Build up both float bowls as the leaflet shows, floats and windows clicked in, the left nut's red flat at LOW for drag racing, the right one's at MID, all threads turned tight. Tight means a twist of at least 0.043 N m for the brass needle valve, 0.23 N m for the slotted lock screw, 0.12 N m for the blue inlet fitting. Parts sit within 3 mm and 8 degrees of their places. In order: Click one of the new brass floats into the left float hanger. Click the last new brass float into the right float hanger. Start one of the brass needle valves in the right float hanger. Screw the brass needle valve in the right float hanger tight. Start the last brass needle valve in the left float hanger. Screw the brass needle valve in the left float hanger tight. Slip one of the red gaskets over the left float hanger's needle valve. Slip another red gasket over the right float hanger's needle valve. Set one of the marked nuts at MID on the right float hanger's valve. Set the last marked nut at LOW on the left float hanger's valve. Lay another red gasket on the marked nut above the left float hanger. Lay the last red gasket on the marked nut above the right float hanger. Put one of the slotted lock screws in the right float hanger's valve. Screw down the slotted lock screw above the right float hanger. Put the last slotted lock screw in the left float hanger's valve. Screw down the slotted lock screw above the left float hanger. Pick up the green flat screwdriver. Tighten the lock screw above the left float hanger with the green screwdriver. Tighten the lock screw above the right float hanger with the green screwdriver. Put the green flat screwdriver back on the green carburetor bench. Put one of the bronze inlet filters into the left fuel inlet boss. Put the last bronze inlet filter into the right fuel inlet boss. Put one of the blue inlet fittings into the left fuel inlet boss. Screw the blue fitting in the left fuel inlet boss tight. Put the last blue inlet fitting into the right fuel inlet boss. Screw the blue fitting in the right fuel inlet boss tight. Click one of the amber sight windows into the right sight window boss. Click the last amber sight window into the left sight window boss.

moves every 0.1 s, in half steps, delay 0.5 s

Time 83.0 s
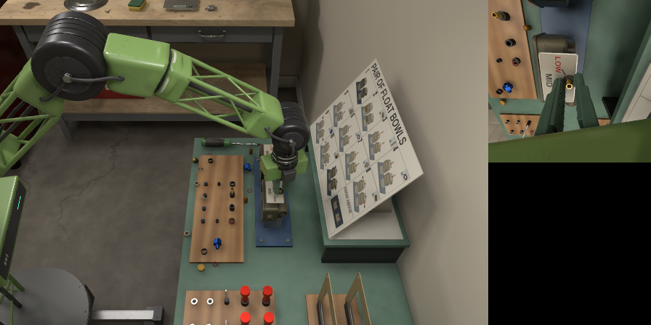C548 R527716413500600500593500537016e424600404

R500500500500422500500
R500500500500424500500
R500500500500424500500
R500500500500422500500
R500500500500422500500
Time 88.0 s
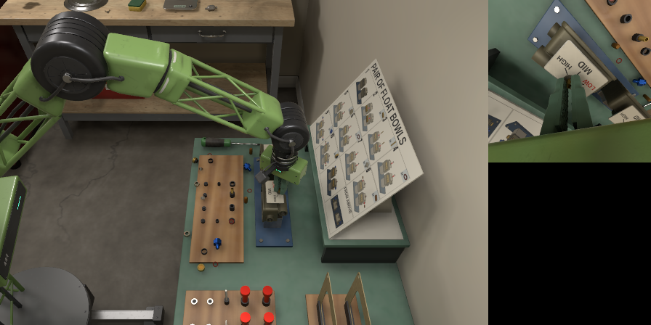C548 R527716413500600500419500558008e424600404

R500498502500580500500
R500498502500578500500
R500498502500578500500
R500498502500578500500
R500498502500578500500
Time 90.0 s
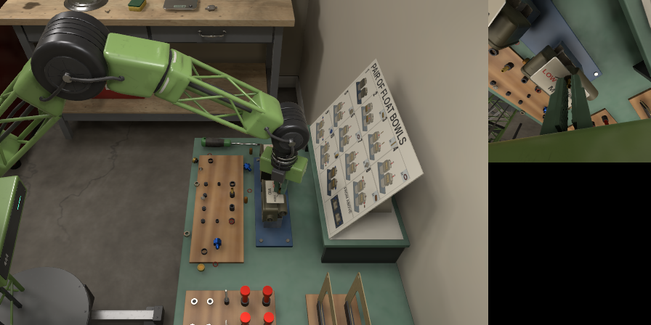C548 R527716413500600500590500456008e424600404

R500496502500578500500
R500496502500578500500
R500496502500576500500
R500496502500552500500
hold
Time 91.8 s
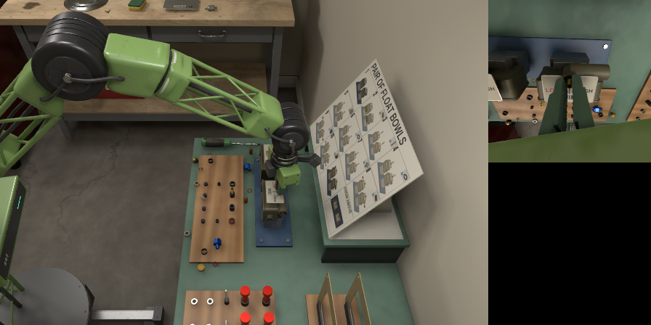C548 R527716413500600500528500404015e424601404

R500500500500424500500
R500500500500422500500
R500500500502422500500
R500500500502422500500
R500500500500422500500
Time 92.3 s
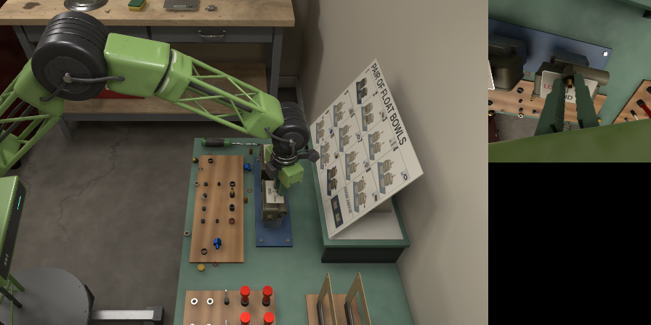C548 R527716413500600500553500415016e424600404

R498500500500422500500
R500500500500422500500
R500500500500424500500
R500500500500424500500
R500500500500422500500
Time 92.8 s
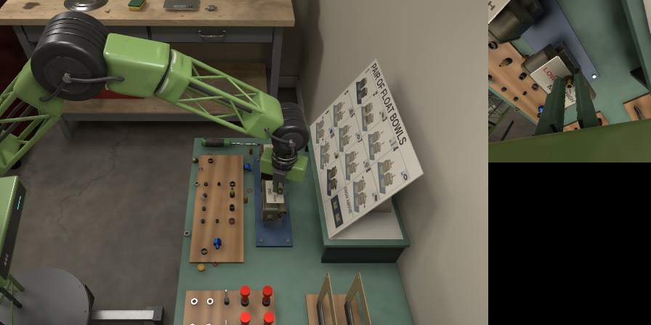C548 R527716413500600500597500475016e424600404

R500500500500422500500
R500500500500422500500
R500498500500422500500
R500500500500422500500
R500500500500422500500
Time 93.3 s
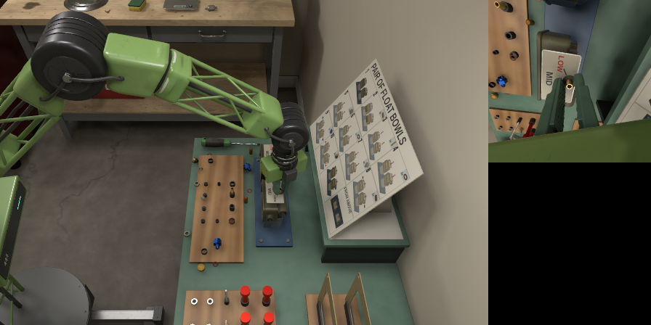C548 R527716413500600500588500548016e424600404

R500500500500424500500
R500500500500424500500
R500500500500422500500
R500500500500422500500
R500500500500422500500
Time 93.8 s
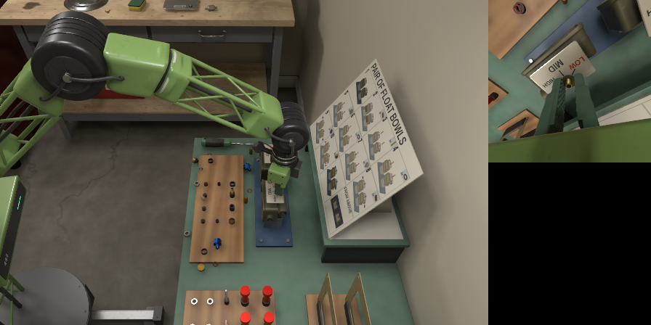C548 R527716413500600500531500595016e424600404

R500500500500422500500
R500500500500422500500
R500500500500422500500
R500500500500422500500
R500500500500424500500
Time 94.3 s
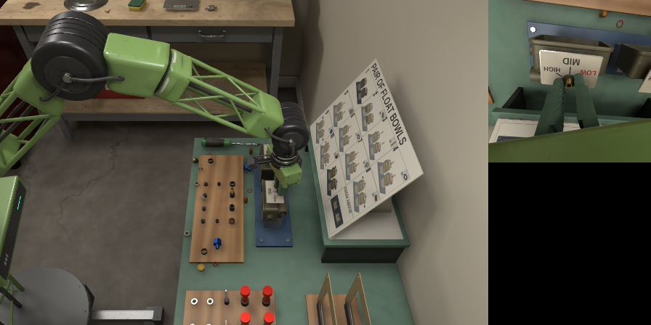C548 R527716413500600500458500591016e424600404

R500500500500424500500
R500500500500422500500
R500500500500422500500
R500500500500422500500
R500500500500422500500
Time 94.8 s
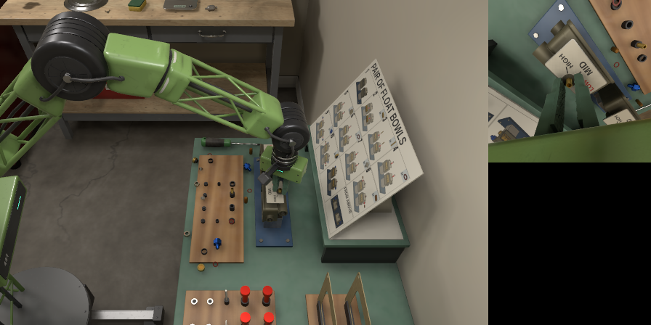C548 R527716413500600500407500537016e424600404

R500500500500422500500
R500500500500422500500
R500500500500424500500
R500500500502424500500
R500500500502422500500
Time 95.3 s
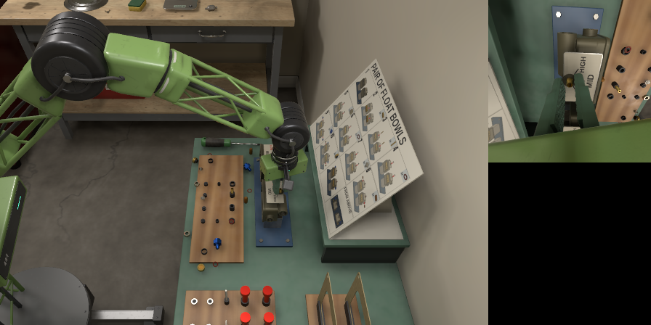C548 R527716413500600500407500463016e424600404

R500500500500422500500
R500500500500444500500
R500500500500476500500
hold
R500500500500500500484
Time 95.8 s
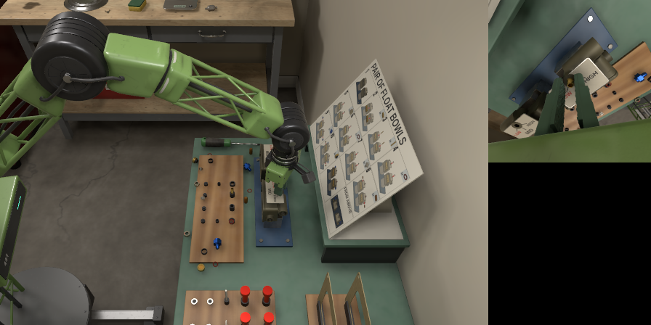C548 R527716413500600500457500409016e424600404

hold
hold
hold
hold
R500500502500520500500
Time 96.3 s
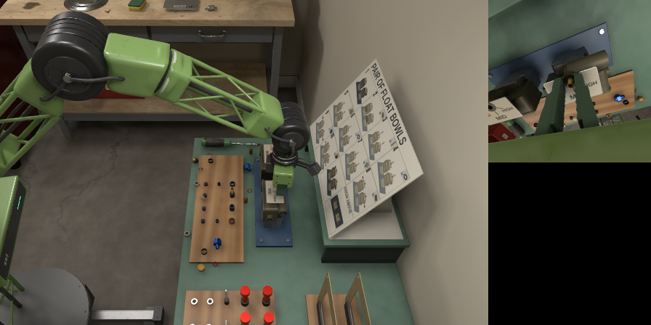C548 R527716413500600500490500401016e424601404

R500500502500554500500
R500500502500574500500
R500500502500578500500
R500500502500578500500
R500500502500580500500
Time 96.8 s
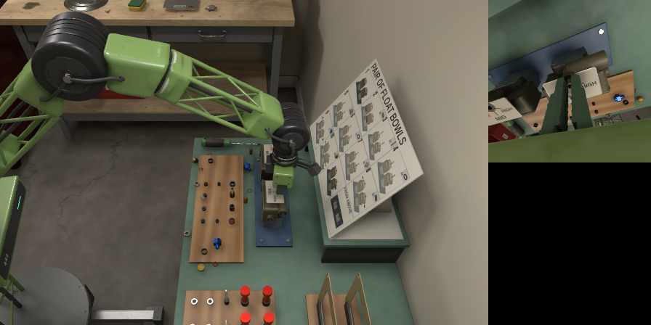C548 R527716413500600500487500401008e424601404

R500498502500580500500
R500498502500578500500
R500498502500578500500
R500498502500580500500
R500498502500580500500
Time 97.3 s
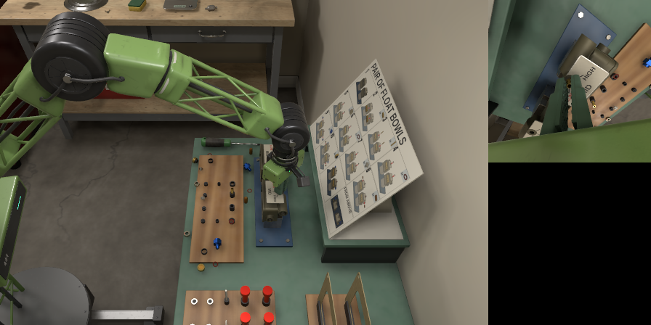C548 R527716413500600500427500432008e424601404

R500498502500578500500
R500498502500578500500
R500498502500580500500
R500498502500580500500
R500498502500580500500
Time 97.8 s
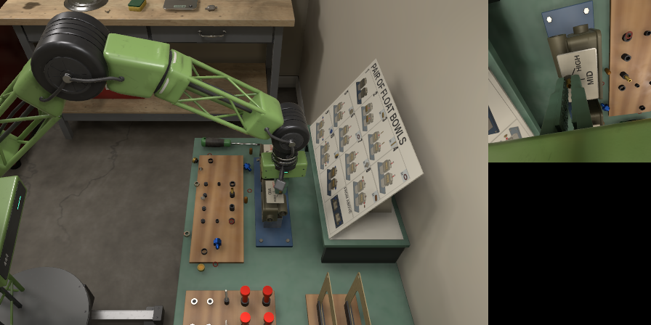C548 R527716413500600500400500501008e424600404

R500498502500578500500
R500498502500578500500
R500498502500580500500
R500498502500580500500
R500498502500578500500
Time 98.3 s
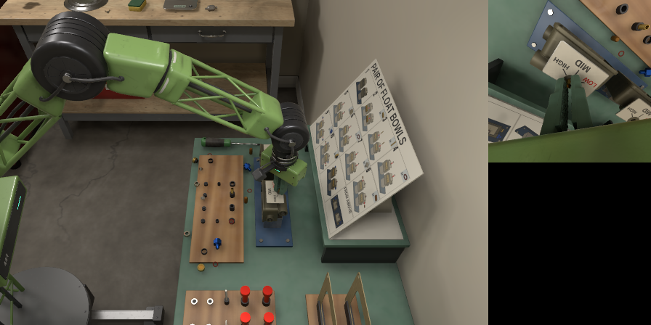C548 R527716413500600500428500569008e424600404

R500498502500578500500
R500498502502580500500
R500498502502580500500
R500498502500578500500
R500498502500578500500
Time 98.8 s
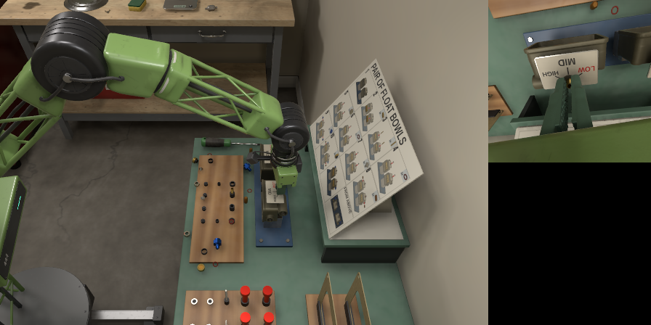C548 R527716413500600500495500600008e424600404

R500498502500578500500
R500498502500578500500
R500498502500578500500
R500498502500578500500
R500498502500578500500
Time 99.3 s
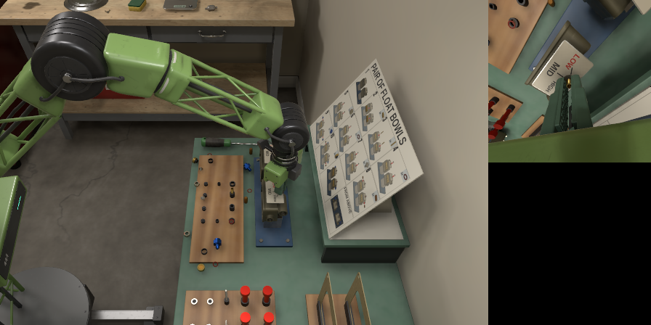C548 R527716413500600500565500576008e424600404

R500498502500580500500
R500498502500580500500
R500498502500576500500
R500498502500550500500
R500498502500518500500
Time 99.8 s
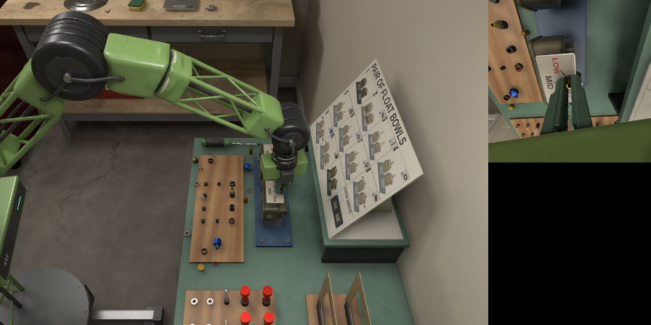C548 R527716413500600500599500511008e424600404

hold
hold
R500498502502534500500
R500498502500568500500
R500498502500576500500
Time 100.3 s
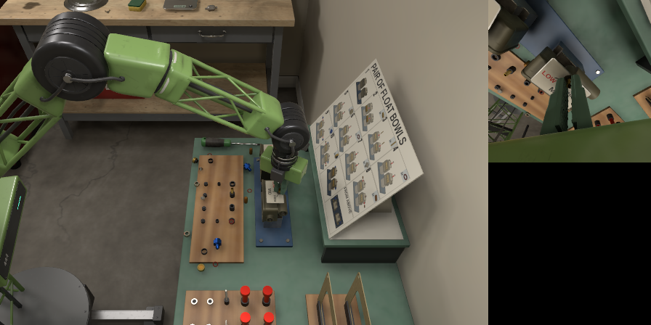C548 R527716413500600500588500452008e424601404

R500498502500578500500
R500498502500576500500
R500498502500550498500
hold
R500498502500504500500
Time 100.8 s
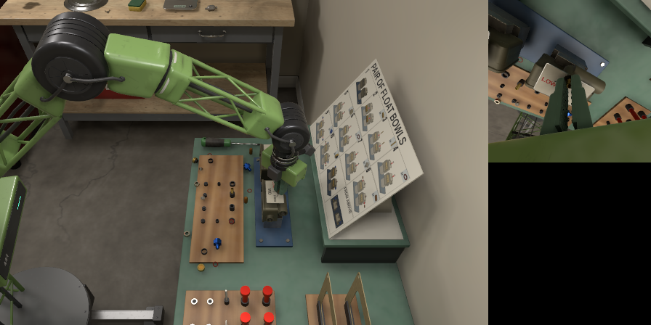C548 R527716413500600500567500426008e424601404

hold
hold
R500500500500500500500
hold
hold
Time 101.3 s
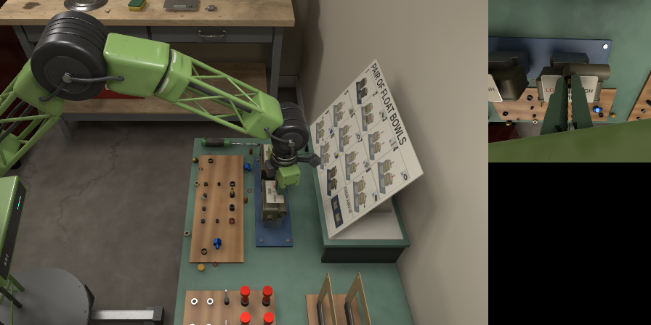C548 R527716413500600500528500404008e424600404

hold
R500500500500500500510
R500500500500500500508
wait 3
R500500500500480500500
R500500502500452500500
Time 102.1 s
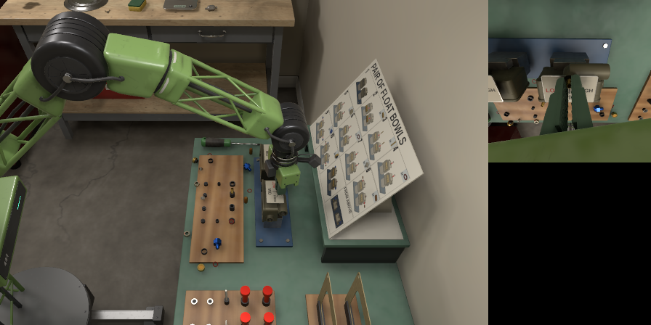C548 R527716413500600500526500404011e424600404

R500500502500436500500
R500500500500430500500
R500500500500424500500
R500498500500420500500
R500498500500420500500
R500500500500420500500
